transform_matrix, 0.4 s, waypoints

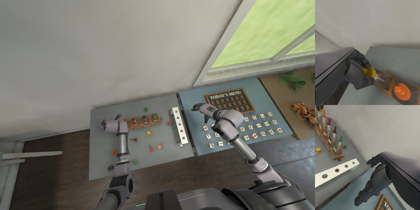R 350 -330 1092, 0 0 -100, 91 42 0, 96, tips 15 -12 123, 26 105 124, 5 106 125, -16 106 122, -40 102 103. L 455 312 956, -1 0 -100, -60 -80 0, 30, tips 15 -24 124, 22 -68 126, 5 -69 125, -11 -40 59, -27 -38 54. Base. Camera 215 -11 1789, 35 -7 -93, -20 -98 0
right matrix: -0.422 0.907 -0.001 0.350 0.907 0.422 0.000 -0.330 0.001 -0.001 -1.000 1.092; gripper: 0.096; thumb: 0.015 -0.012 0.123; index: 0.026 0.105 0.124; middle: 0.005 0.106 0.125; ring: -0.016 0.106 0.122; little: -0.040 0.102 0.103
left matrix: 0.803 -0.596 -0.006 0.455 -0.596 -0.803 0.000 0.312 -0.005 0.004 -1.000 0.956; gripper: 0.030; thumb: 0.015 -0.024 0.124; index: 0.022 -0.068 0.126; middle: 0.005 -0.069 0.125; ring: -0.011 -0.040 0.059; little: -0.027 -0.038 0.054
base: 0.000 0.000 0.000

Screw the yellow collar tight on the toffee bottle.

right matrix: -0.422 0.907 0.000 0.350 0.907 0.422 -0.001 -0.330 0.000 0.000 -1.000 1.092
left matrix: 0.021 -1.000 -0.009 0.455 -1.000 -0.021 -0.004 0.312 0.004 0.009 -1.000 0.956; gripper: 0.015; thumb: 0.017 -0.048 0.116; index: 0.021 -0.054 0.122; middle: 0.005 -0.056 0.121; ring: -0.011 -0.041 0.057; little: -0.027 -0.039 0.052
